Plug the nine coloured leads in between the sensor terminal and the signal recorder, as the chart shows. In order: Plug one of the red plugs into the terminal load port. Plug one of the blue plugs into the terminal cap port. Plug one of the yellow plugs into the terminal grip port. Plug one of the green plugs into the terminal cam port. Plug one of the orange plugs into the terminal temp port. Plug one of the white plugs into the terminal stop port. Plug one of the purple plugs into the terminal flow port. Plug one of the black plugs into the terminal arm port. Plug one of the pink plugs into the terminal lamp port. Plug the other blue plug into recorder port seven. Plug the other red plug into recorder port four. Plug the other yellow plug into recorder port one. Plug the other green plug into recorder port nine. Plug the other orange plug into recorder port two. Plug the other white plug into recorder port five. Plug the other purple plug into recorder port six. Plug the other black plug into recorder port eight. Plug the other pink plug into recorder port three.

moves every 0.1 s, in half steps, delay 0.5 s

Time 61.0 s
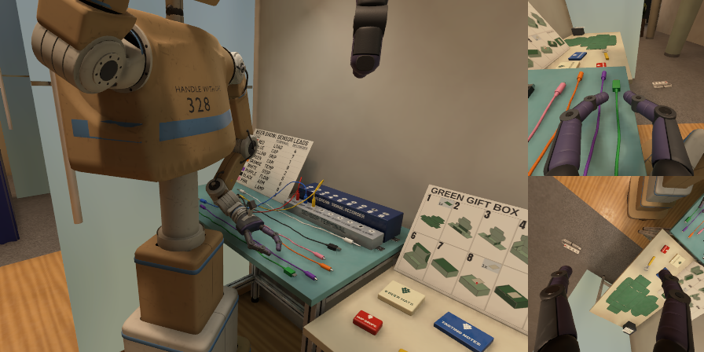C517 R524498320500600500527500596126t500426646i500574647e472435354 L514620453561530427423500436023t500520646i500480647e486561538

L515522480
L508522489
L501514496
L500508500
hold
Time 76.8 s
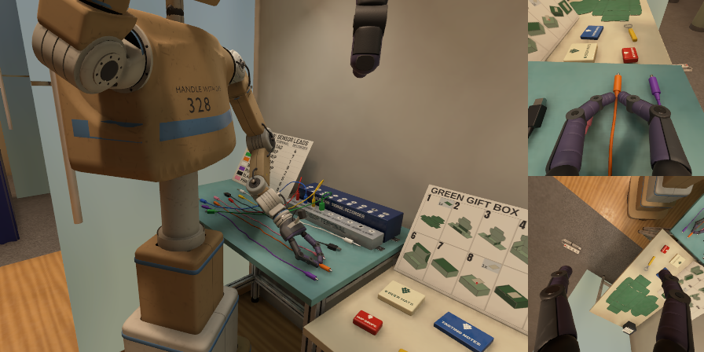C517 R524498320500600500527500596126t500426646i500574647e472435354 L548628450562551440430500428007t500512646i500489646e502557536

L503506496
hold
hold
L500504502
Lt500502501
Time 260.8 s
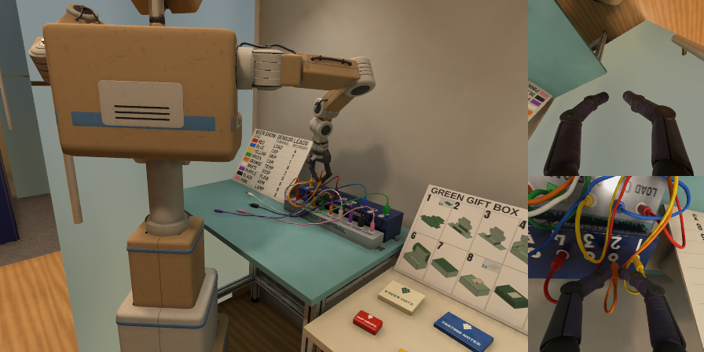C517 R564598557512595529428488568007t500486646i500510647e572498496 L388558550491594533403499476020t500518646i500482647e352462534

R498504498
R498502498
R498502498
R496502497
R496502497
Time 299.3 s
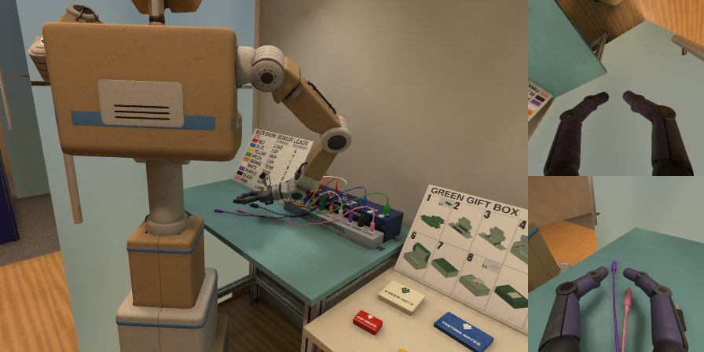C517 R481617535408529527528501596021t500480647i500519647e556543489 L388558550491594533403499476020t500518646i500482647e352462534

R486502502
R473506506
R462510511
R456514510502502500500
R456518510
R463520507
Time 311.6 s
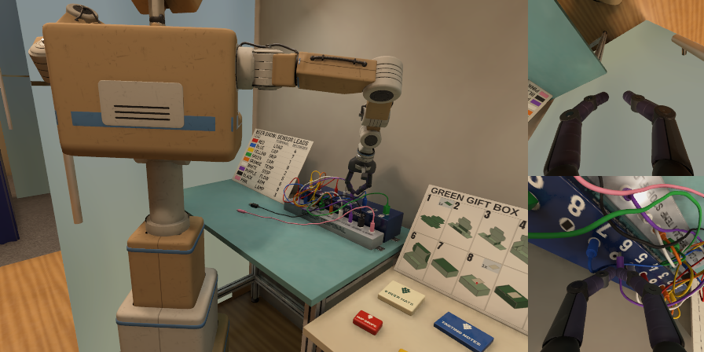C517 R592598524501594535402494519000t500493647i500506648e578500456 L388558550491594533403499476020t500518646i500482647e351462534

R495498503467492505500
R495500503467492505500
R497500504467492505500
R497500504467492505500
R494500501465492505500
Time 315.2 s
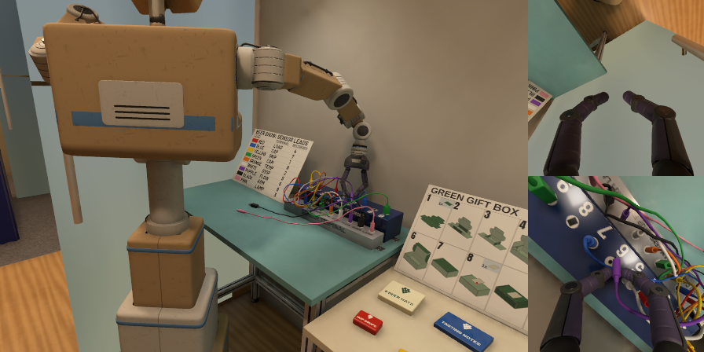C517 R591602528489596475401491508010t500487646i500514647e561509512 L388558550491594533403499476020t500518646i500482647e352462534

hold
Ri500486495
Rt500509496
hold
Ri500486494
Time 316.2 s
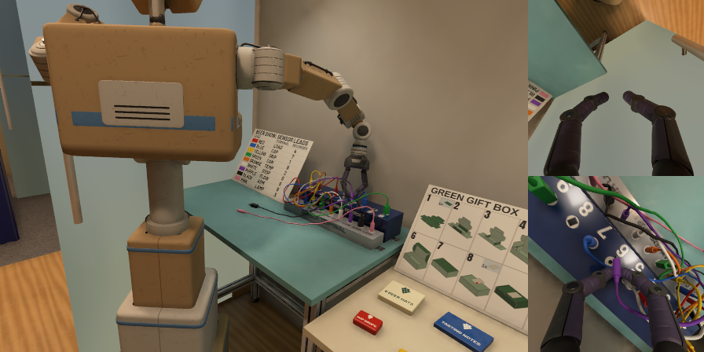C517 R591602528489596475401491508007t500489646i500512647e561509512 L388558550491594533403499476020t500518646i500482647e352462534

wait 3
R497494495t500514494i500480491
R495490493502502498500t500516492i500476488
R495490491508508497500t500517492
R495490489515514496500i500475487
R497488490521520495500
R497488492525524494500
R497490493527526492500
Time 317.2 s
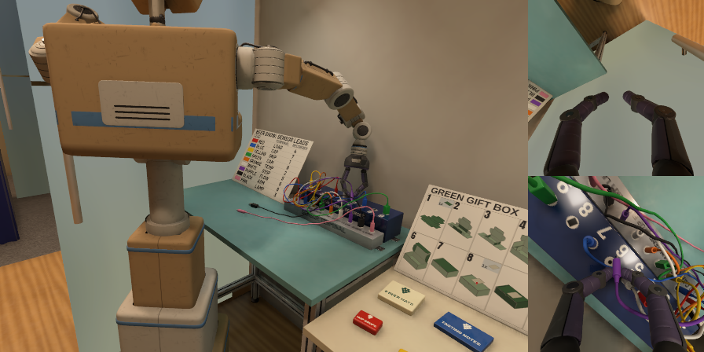C517 R591602528489596475401491508006t500489646i500512647e562507511 L388558550491594533403499476020t500518646i500482647e352462534

R497490493528526490500
R495490491528526488500
R495492491526526488500
R497492492526526488500
R497492492524526485500
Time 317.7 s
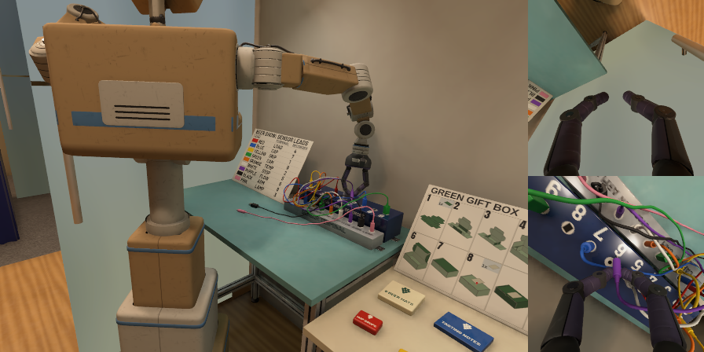C517 R591600527492600496403494525006t500489646i500512647e575501488 L388558550491594533403499476020t500518646i500482647e351462534

R497492492524526485500
R497494492525524483500
R497496490523524481500
R497494492521524481500
R497496492519522482500
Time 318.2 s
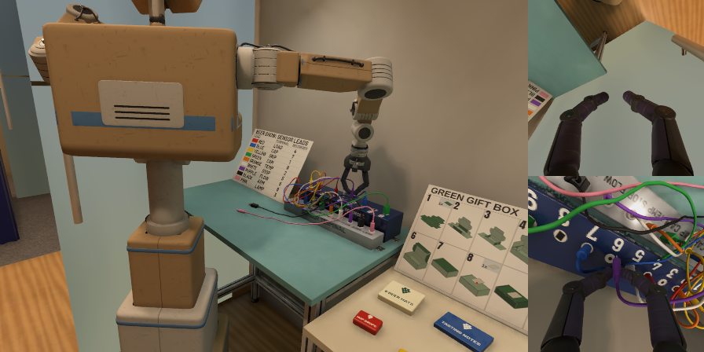C517 R591599526505598518411497545006t500489646i500512647e578499467 L388558550491594533403499476020t500518646i500482647e351462534

R497496492514518486500
R497498493509512491500
R499498494507506493500
hold
hold
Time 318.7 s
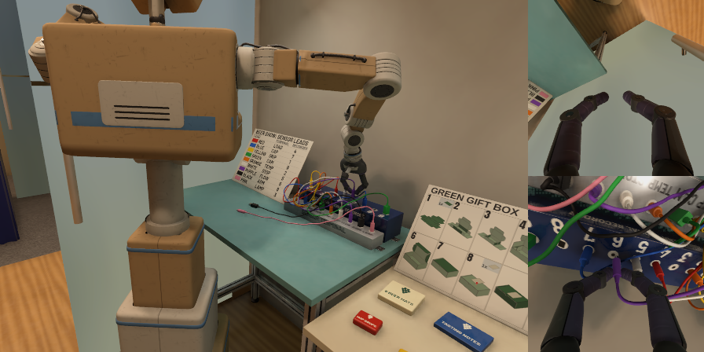C517 R591598525529589534424500565006t500490646i500512647e578497459 L388558550491594533403499476020t500518646i500482647e351462534

R498498498500500500500
hold
hold
R499496492501500504500
R500498488503500508500
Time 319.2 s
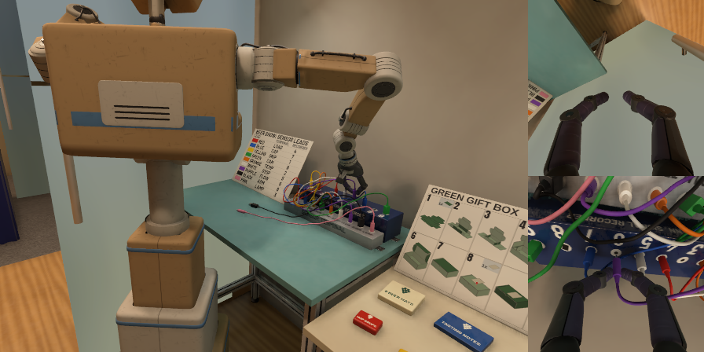C517 R592598524536586537428500570006t500490646i500512647e578497458 L388558550491594533403499476020t500518646i500482647e351462534

R500500488
R499504492
R499504496
R498502500
hold
R496498497
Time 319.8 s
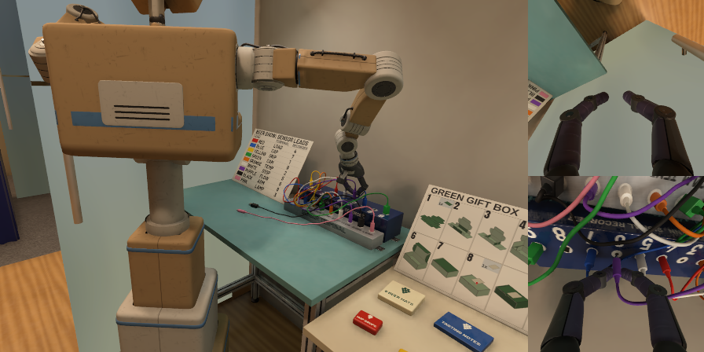C517 R592598523533587538428496570006t500490646i500512647e578497456 L388558550491594533403499476020t500518646i500482647e351462534

hold
hold
R498496498
hold
R500496500
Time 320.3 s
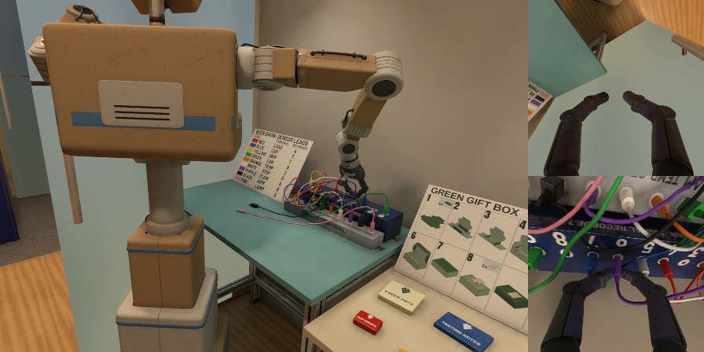C517 R592600523533587538428496570006t500490646i500512647e578497457 L388558550491594533403499476020t500518646i500482647e351462534

hold
R500496500
hold
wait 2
R498496500502500500500t500518491i500472485
R498494502504500499500
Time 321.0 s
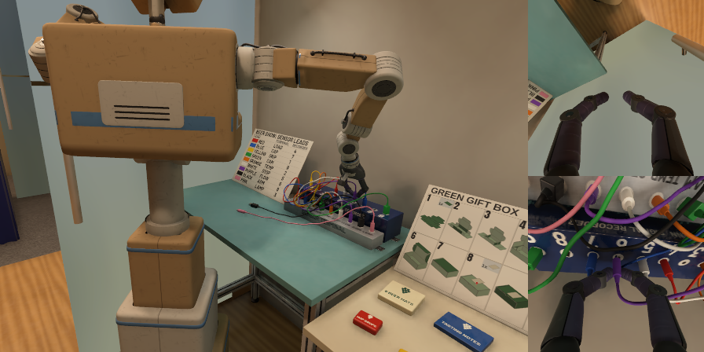C517 R592600523533587538428496570006t500490646i500512647e578497457 L388558550491594533403499476020t500518646i500482647e351462534

R500494502t500519491i500471485
R499496504
R499498504
hold
R498498500
R498500498
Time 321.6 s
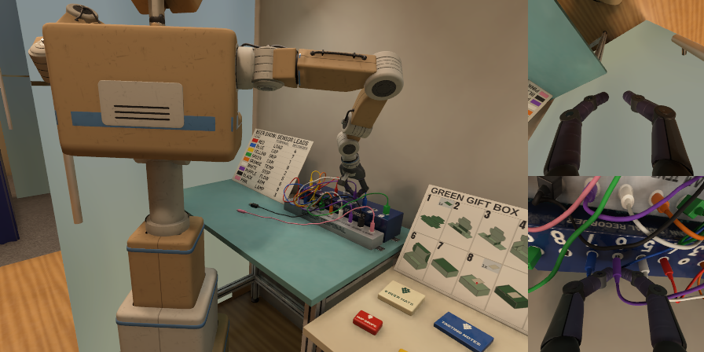C517 R592599523533586539428496570006t500490646i500512647e578497457 L388558550491594533403499476020t500518646i500482647e351462534

R498502498
R498502498
R498502498
R498502498
R498502498
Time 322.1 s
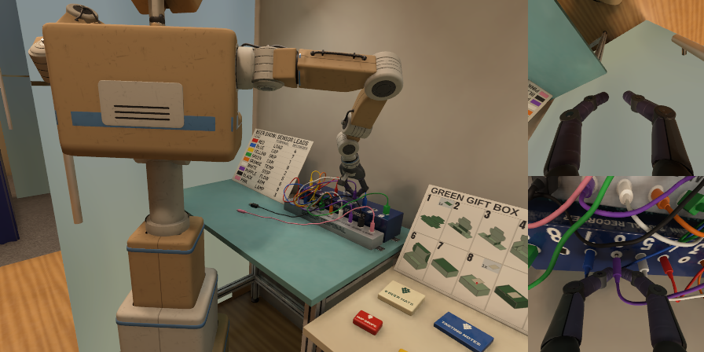C517 R592600524533586539428496570005t500490646i500512647e578498458 L388558550491594533403499476020t500518646i500482647e351462534

hold
hold
hold
Rt500524486i500464477
R496502497t500525485i500462475
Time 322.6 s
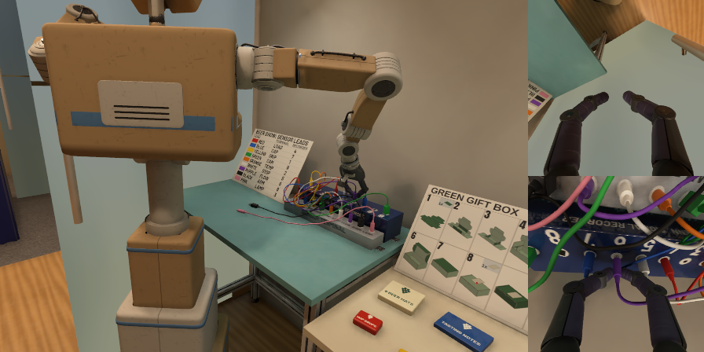C517 R593601524533586540428495570005t500490646i500512647e578498459 L388558550491594533403499476020t500518646i500482647e352462534

hold
Rt500525485
Rt500518490i500472482
Rt500512494i500479489
Rt500498503i500501503
Rt500499503i500500503
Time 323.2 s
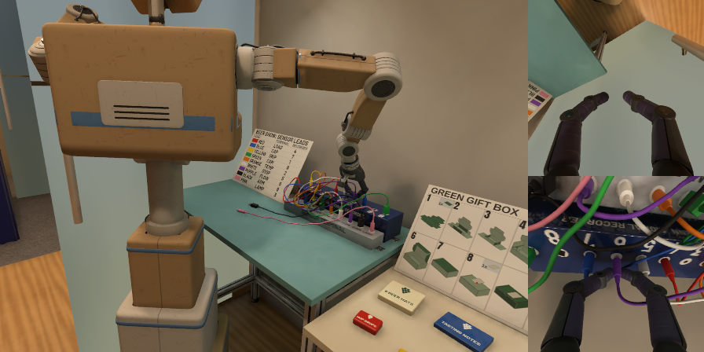C517 R592601524533586539428496570000t500496643i500505644e578498459 L388558550491594533403499476020t500518646i500482647e352462534

Rt500501502i500499502
Rt500504500i500495500
Rt500505500i500499500
Rt500501500i500498499
Rt500498499i500500498
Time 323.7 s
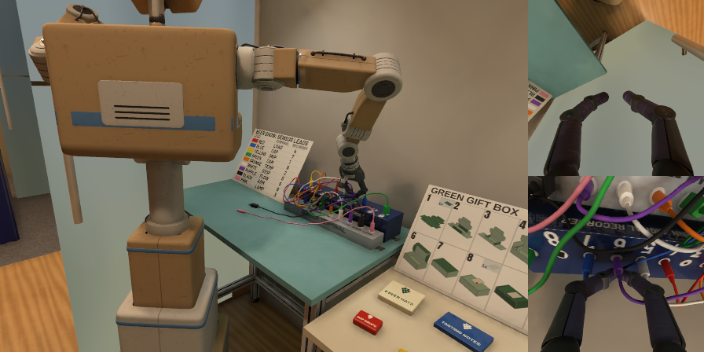C517 R592602524533586539428496570000t500494645i500507646e578498459 L388558550491594533403499476020t500518646i500482647e351462534

Rt500493499i500504499
Rt500491499i500506499
Ri500506500
Ri500505500
Rt500498500
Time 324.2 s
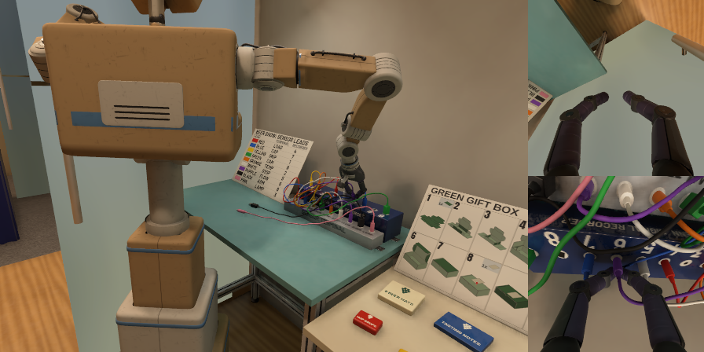C517 R592602524533586539428496570000t500494647i500508648e578498459 L388558550491594533403499476020t500518646i500482647e351462534

Ri500501500
Ri500499500
hold
hold
hold
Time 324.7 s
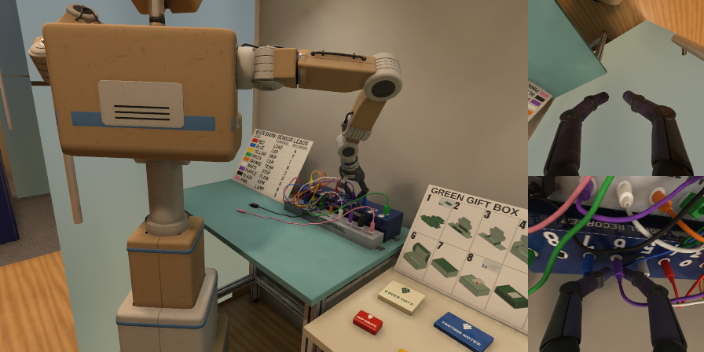C517 R592602524533586539428496570013t500485646i500515647e578498459 L388558550491594533403499476020t500518646i500482647e351462534

R496496499496506497500
R496494499493514495500t500500501
R496494501495522495500
R498496500496526499500
R498496500498530502500i500499499
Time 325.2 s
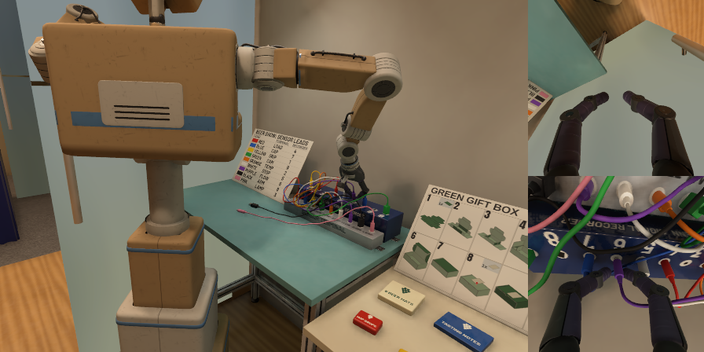C517 R592602524533586539428496570013t500485646i500515647e578498459 L388558550491594533403499476020t500518646i500482647e351462534

R498494500498532502500t500500499
R498494500498530502500
R498494502498532502500
R498494502500530502500i500499500
R499494504500524502500
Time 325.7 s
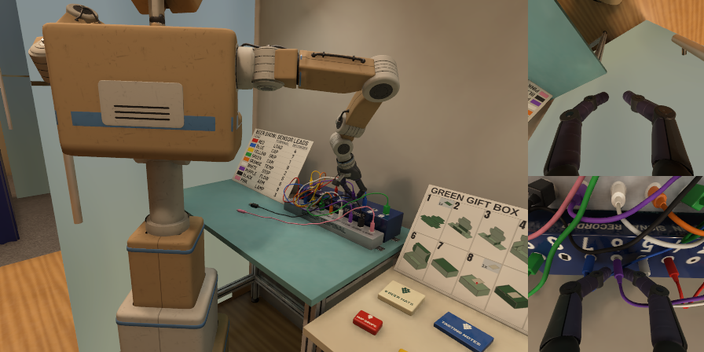C517 R592601524540587529441500581013t500485647i500515647e578499466 L388558550491594533403499476020t500518646i500482647e351462534

R500496502500514502500
hold
Ri500503501
hold
Ri500503501
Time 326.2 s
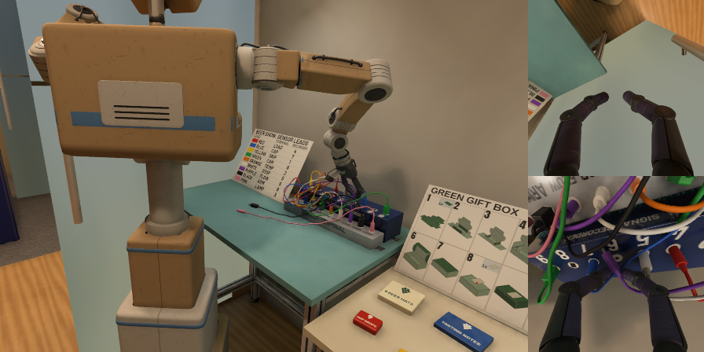C517 R592601524545588517465499594011t500485646i500513646e578501475 L388558550491594533403499476020t500518646i500482647e352462534

Ri500503501
Ri500503501
Ri500504501
hold
hold
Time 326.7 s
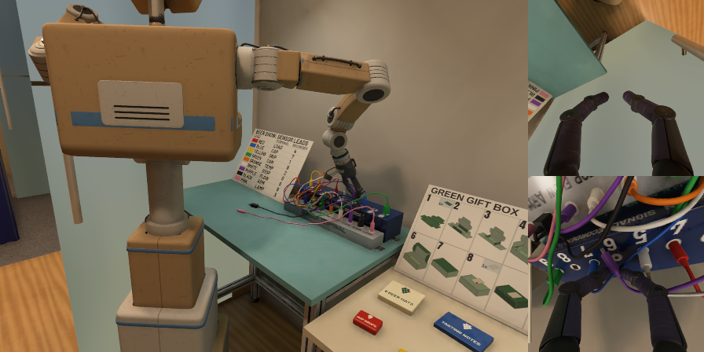C517 R592601524545588515469499595011t500485646i500513646e578501476 L388558550491594533403499476020t500518646i500482647e352462534

hold
Ri500503500
hold
hold
hold
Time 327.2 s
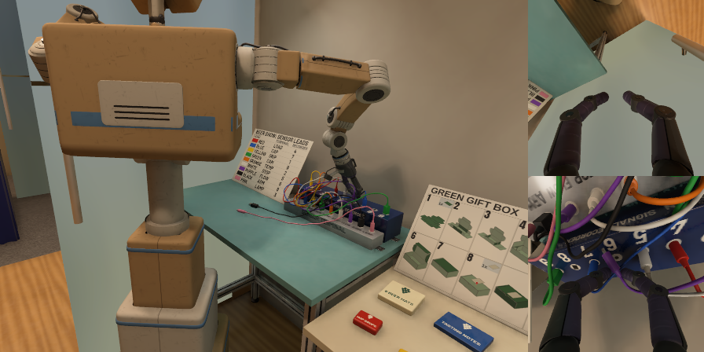C517 R592601524545588515469500595012t500485646i500514647e578501476 L388558550491594533403499476020t500518646i500482647e352462534

hold
hold
Ri500503501
hold
hold
hold
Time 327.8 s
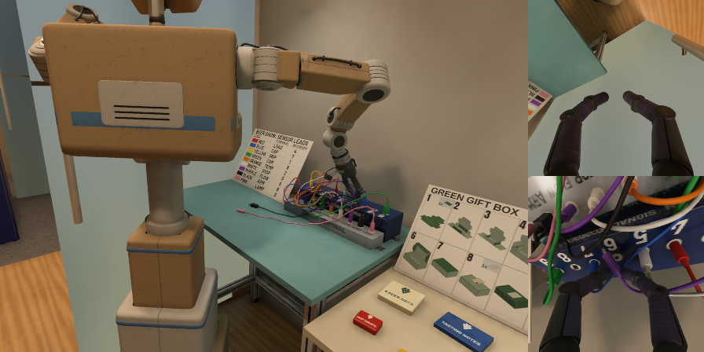C517 R592601524545588515469500595013t500485646i500514646e578501476 L388558550491594533403499476020t500518646i500482647e352462534

hold
hold
hold
Ri500502501
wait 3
Ri500501500
hold
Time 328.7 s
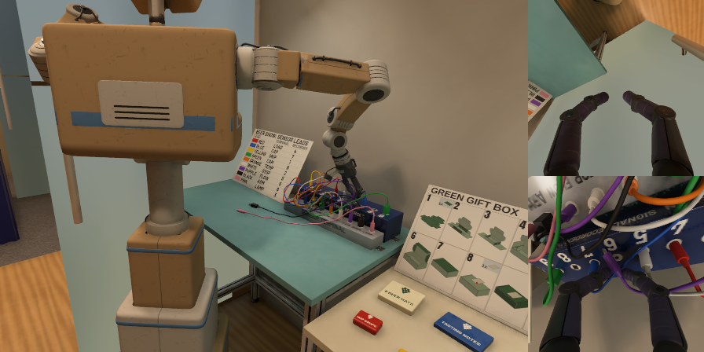C517 R592601524545588515469500595013t500485646i500515647e578501476 L388558550491594533403499476020t500518646i500482647e352462534

hold
hold
hold
Ri500502500
hold
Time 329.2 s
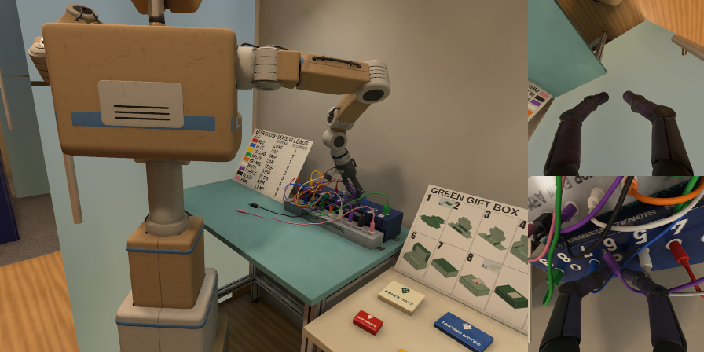C517 R592601524545588515469500595013t500485646i500515647e578501476 L388558550491594533403499476020t500518646i500482647e352462534

hold
R500496500498500502500t500498500i500504500
R500496500495494505500t500495500i500508500
R498494502490484511500i500509500
R497492504483474518500
R499492504478466523500i500507501
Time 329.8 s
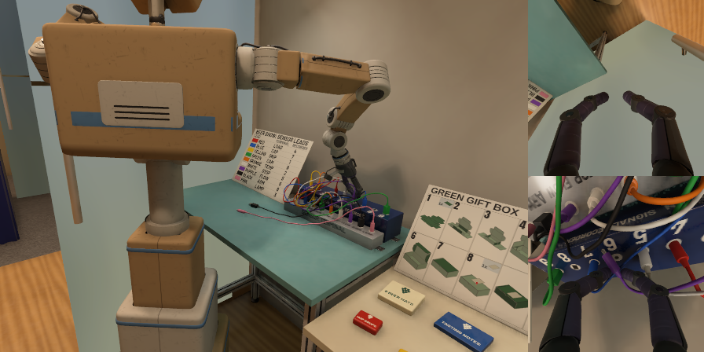C517 R592601524545588515469500595012t500485646i500514646e578501476 L388558550491594533403499476020t500518646i500482647e352462534

R497492504474458527500i500507501
R497494504471452530500
R495496503471450532500
R494498501469450532500
R494502501469450532500i500506502e475506589
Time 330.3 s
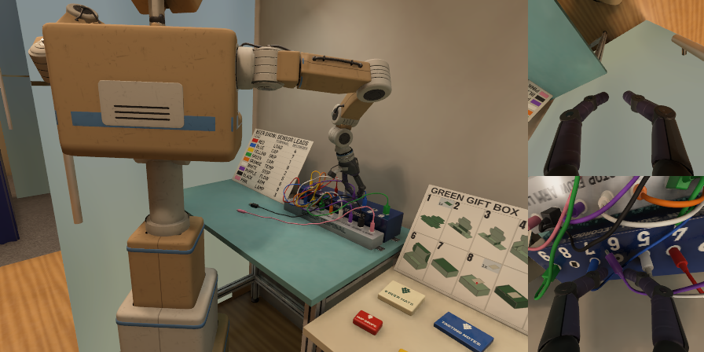C517 R593600524532594510453506588022t500480646i500519646e578500475 L388558550491594533403499476020t500518646i500482647e351462534

R496504499471452530500t500500501
R498502498474454529500i500498500
R497502495476460525500i500495499
R496500497486474514500
hold
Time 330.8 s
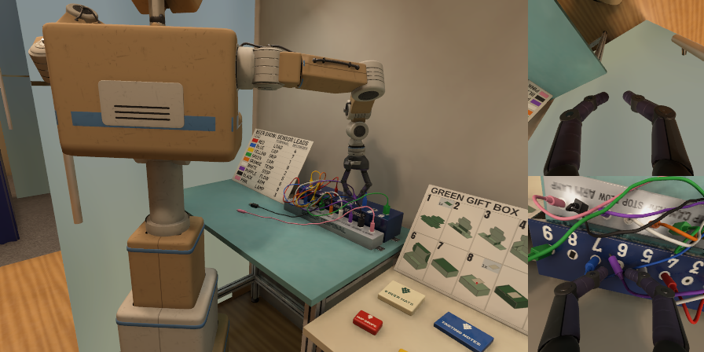C517 R592601524501599488416507554027t500480646i500524647e575501488 L388558550491594533403499476020t500518646i500482647e351462534

hold
hold
R498498502495494495500t500501500
R499500504489488490500t500505498i500495498
R497500506488484488500t500501500i500497500
